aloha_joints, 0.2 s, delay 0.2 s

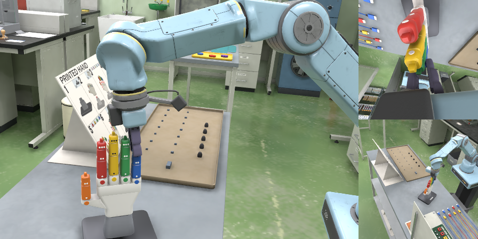R joints -12 44 11 62 -33 98 -38, 637 187 1115, -14 2 -99, 48 -87 -9, 15. Torso joints 582. Base. Camera 457 792 1430, 15 -92 -37, -98 -19 7
[-0.203, 0.771, 0.185, 1.090, -0.579, 1.703, -0.667, 0.21, 0.582, 0.000, 0.000, 0.000]

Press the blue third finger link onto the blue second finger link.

[-0.204, 0.771, 0.184, 1.080, -0.584, 1.716, -0.674, 0.43, 0.583, 0.000, 0.000, 0.000]
